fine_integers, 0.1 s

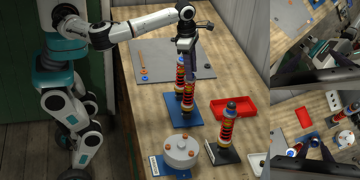R 505 -525 243, 15 -9 -98, -53 -85 0, 47. L 276 92 466, -28 -31 -91, -51 -76 42, 128. Base. Camera 76 -1685 1124, 14 77 -62, 98 -18 -1
50488,-52502,24283,29618,-8563,2603,4654,27623,9177,46640,26140,-8122,-2453,12800,0,0,0

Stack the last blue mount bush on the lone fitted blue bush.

49925,-52216,24384,29622,-8565,2585,4654,27622,9175,46635,26140,-8124,-2454,12800,-4,-1,0
